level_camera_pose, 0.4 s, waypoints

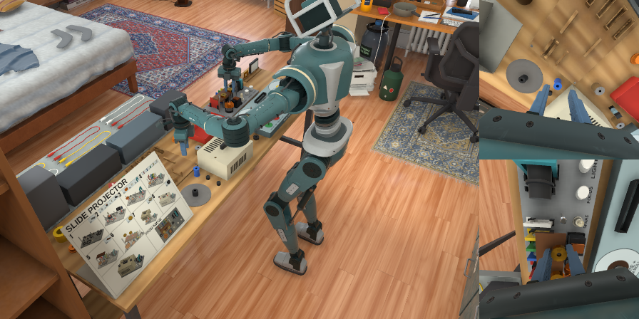R -60 1105 1789, -1 100 -1, 97 0 -25, 28. L -231 1051 1246, 1 100 0, 7 0 100, 37. Base. Camera 1201, -1 67 75, 100 1 0
R485776697499600499597500475028 L442763561501600500507500600037 B500500500

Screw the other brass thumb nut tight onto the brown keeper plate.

R485776697500600499582500442043 L442763562
